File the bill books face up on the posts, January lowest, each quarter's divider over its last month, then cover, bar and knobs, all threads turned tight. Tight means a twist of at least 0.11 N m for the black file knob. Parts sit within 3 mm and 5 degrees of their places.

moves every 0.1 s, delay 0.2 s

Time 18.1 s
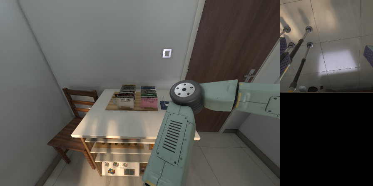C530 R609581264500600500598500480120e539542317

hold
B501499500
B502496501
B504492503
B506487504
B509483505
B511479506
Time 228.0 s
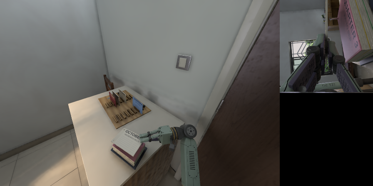C530 R503613325401508486509599494003e549659261

R500514500499500498500e504499491
R500510500e505498493
R500504500
hold
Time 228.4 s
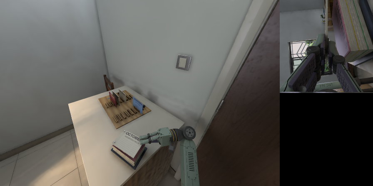C530 R503618325401509486510599493003e549659258

hold
R500498501499500498500
R499497501497500496510e513492500
R499498500498500496508
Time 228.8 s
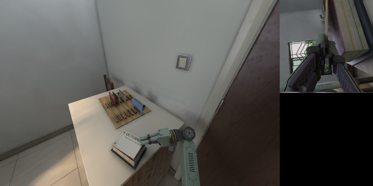C530 R503618325402510485511599493003e550659259

hold
hold
R502500501
R508499501
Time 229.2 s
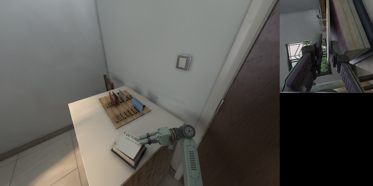C530 R503617325402514485515598490014e553657258

R516497502
R525495504e518487499
R528492506e528479498
R517490514504501497500e527476506
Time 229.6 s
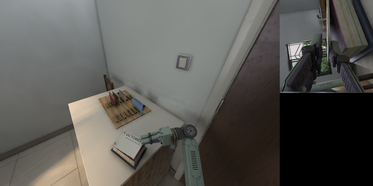C530 R508617326402513485515598490014e557654259

R501489523508501494500e521477517
R484491532512501491500
R475493539514502489500
R470492543515502488500
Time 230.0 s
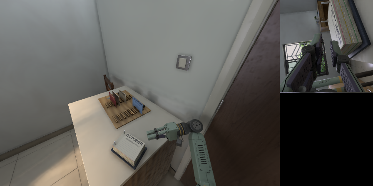C530 R513613333403520487520598497014e566644265

R469490544515503488500
R469488545516503488500e505470538
R469487546516503488500
R468486546516502488500e495471541
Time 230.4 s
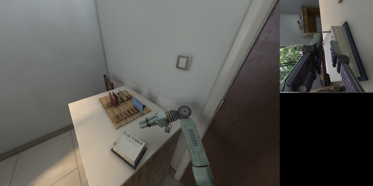C530 R501609351408538495537591517014e569633281

R469485546515503489500e489473541
R469484546515503489500e488471538
R470485545516503489500e488468535
R470485545516503488500
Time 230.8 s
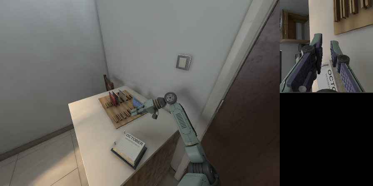C530 R486602372417555509554576536014e565620298

R470486545516503488500
R470487544517503488500
R472489542517503488500
R474490539516502488500
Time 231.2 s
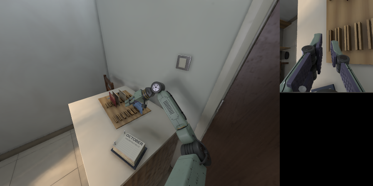C530 R476597388426563522565559548014e559607311

R477493535516502488500e484475518
R479496532516503488500
R481500530516503488500
R483503526516502488500
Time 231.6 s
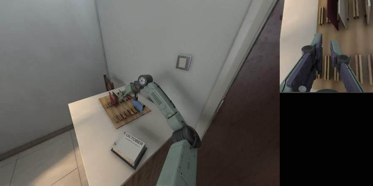C530 R464593406440569541575532558014e551596320

R485508523516502488500
R488513519514502490500
R491516514511502493500
R494512508506501496500
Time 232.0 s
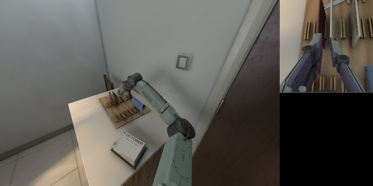C530 R458595415452567556580506560014e546593323

hold
hold
hold
hold
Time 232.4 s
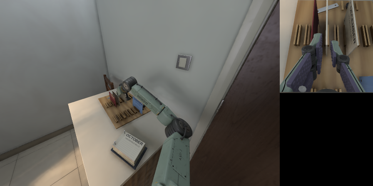C530 R456598417455566560580500560014e545594324

hold
R496511507501501500500e498500501
R492521513e492507503
R489527516e487511505
R490524514e488510504
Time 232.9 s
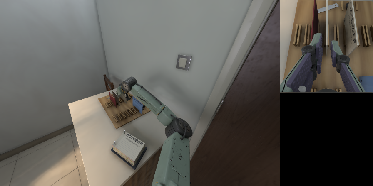C530 R455601419455565561581500559014e543595325

R493517510
R496510506
R498505503
R499502500
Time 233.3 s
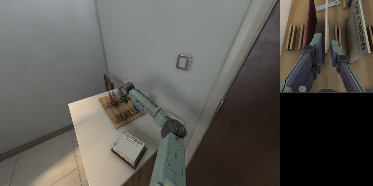C530 R452610424456565561581500559014e539599326

hold
R500500500500500500486
hold
hold
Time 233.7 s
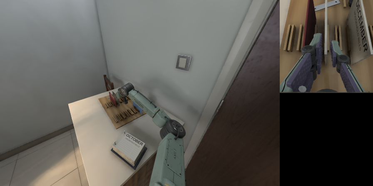C530 R452611424456565561581500559013e539599326

hold
hold
hold
hold
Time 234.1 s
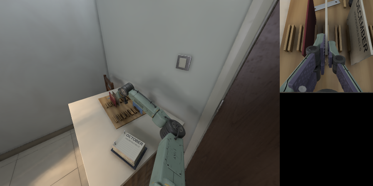C530 R451611425455565561581500559003e539599326

hold
R501498500
R500492500
R500483500
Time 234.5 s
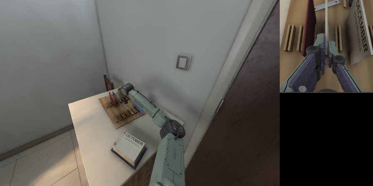C530 R451611425455565561581500559003e539599326

R500472500
R500462500
R500456500e496472505
R500454499
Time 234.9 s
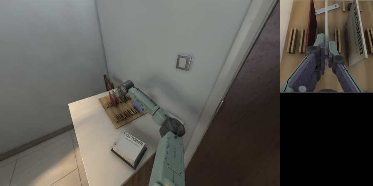C530 R452600425456565561581500559003e538593327

R500454499
R500456500
R500473500
R499489500
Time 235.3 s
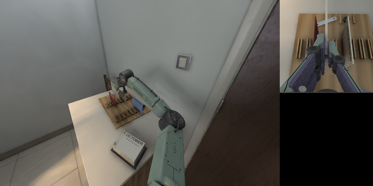C530 R451583424455566561581500559003e535582329

R500500501
hold
hold
hold
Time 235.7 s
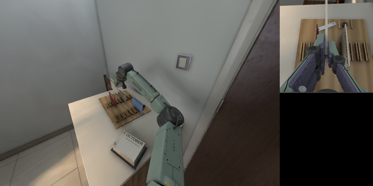C530 R451578424456566561581500559003e534580329

R509498483494499505500e515503494
R518497465488498510500e526508489
R525496454485498513500e533515485
R524500453485497512500e531519484
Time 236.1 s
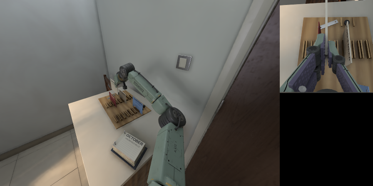C530 R455578418451567556580510559003e540582327

R524501452485497512500
R525502451484497513500
R526503450484497513500
R525506451485496513500
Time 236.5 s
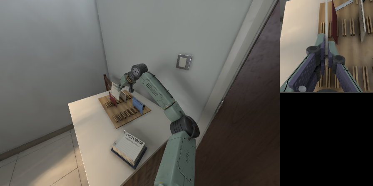C530 R466577396435566538573539556003e553590320

R525508450485496513500e524530474
R525509450484497512500
R526510450484497512500
R525513452484496512500
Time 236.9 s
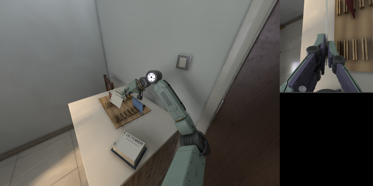C530 R475581378424560524563559550003e563604309

R524514453485496513500
R523515454485497513500
R523517455485497512500e505539464
R523519456484496512500e502539462
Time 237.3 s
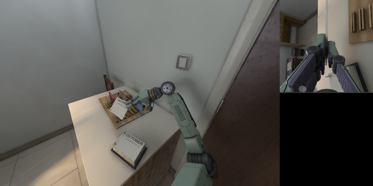C530 R485586358413549510549579537003e567621296

R521520459485496513500
R520522460484496513500
R518524464485496512500
R517526466485496512500
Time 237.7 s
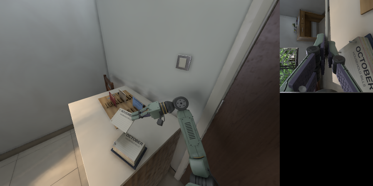C530 R494594341406533497532592521003e565638280

R516528470485497513500
R514528474485497512500
R509527481489497509500
R505524488492497506500e481517483
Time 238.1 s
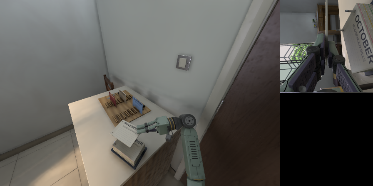C530 R501605329402514489514599501003e555654266

R502515494
hold
hold
hold
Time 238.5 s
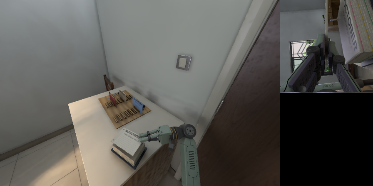C530 R502612325401508486509599495003e549658261

R501502501
R502504502500501500500
R502506501
R501508500
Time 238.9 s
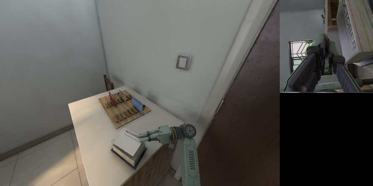C530 R503613326401508486509599495003e549658261

R500512500499500499500
R500515501499500497500e501501495
R500510501499500498500e504499495
hold
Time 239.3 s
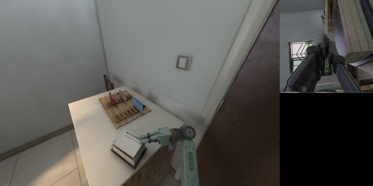C530 R503617326401509486510599494003e548660259

R500500500
hold
R500500500500500500510
R500500500500500500508
hold
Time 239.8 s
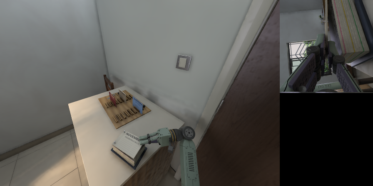C530 R503618326401510486511599493003e549659259

hold
R501500500
R508499501e509495497
R517498502e519489496
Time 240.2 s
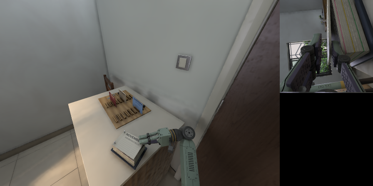C530 R503618326402510486511599494015e549659259

R525496503e522485497
R528493506e521484502
R519488514504501497500
R505483524508501494500
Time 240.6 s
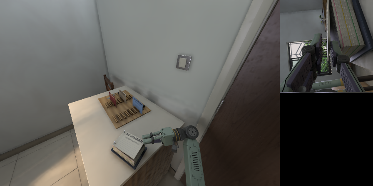C530 R512616327401510486511599493014e557654258

R490483534511502490500
R482485542514502488500
R478488546515503488500
R477488548515503488500e510469537
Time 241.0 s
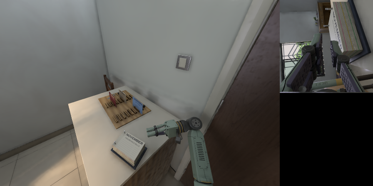C530 R512611338403522489521598505014e565643270

R477488549515503488500e508467537
R477488548515503488500
R477489548516504488500
R477490549516504488500
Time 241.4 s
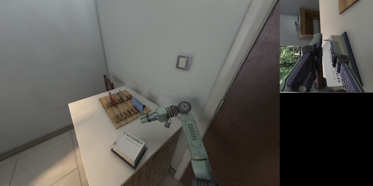C530 R501605360409542500540588526014e568629286

R478490549516503487500
R477490550515503487500
R477491549515504488500
R478492548516504488500
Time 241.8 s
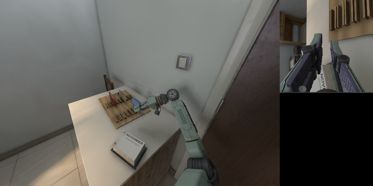C530 R493601378417554511554574541014e565617301

R479493546516503487500
R480494544516503487500
R480495543516503487500
R482496541516503488500
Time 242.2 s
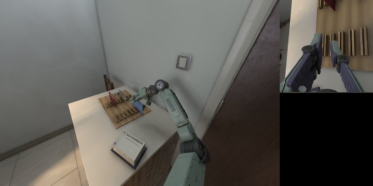C530 R483597399430565528568550553014e558606312

R483497539516503488500
R484498536516503488500e486482514
R485500533516503487500
R487501530516503488500
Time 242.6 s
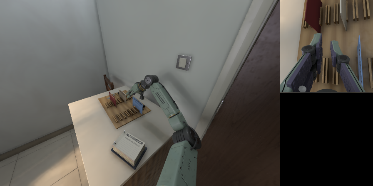C530 R477596413441568543575528559014e551598319

R488506526513503490500
R490509522510503492500
R493507512506502495500
hold
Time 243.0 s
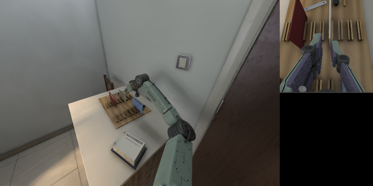C530 R472597425453567558580505560014e546595323

R500501500501500500500
hold
hold
R500500500
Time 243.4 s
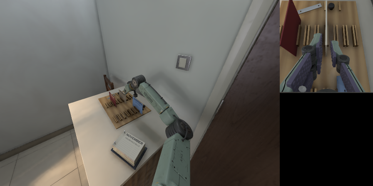C530 R470598427456566561581500559014e546595323

hold
R497506504
R493516510
R489524514
R489525514
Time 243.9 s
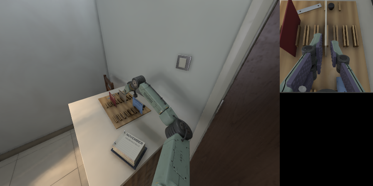C530 R468602430455566561581500559014e544597324

R491521511e491504504
R494514508e494501503
R497508505
hold
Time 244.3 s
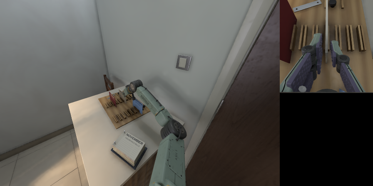C530 R465610434456566561581500559014e540599325

hold
hold
R500499500500500500486
hold
R500500500
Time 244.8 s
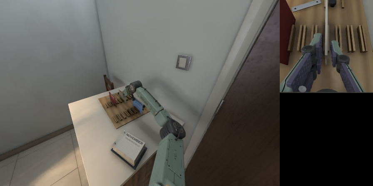C530 R465611435456566561581500559014e539599326

hold
hold
hold
hold
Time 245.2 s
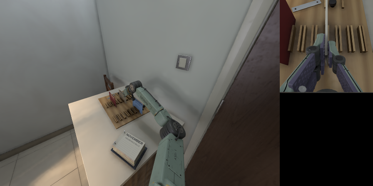C530 R465610435455566561581500559003e539599326

hold
R500496500
R500489500
R500477500
